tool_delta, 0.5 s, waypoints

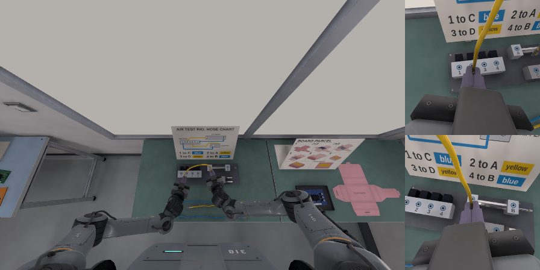R 63 918 90, -13 71 69, 95 -11 30, 5. L -117 916 50, 11 71 70, 96 10 -26, 5. Base. Head 0 69. Camera 1046, 0 93 36, 100 0 0

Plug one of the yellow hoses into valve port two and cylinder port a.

R509502545497515518496 L506499539503515481495 B500500500 E500500
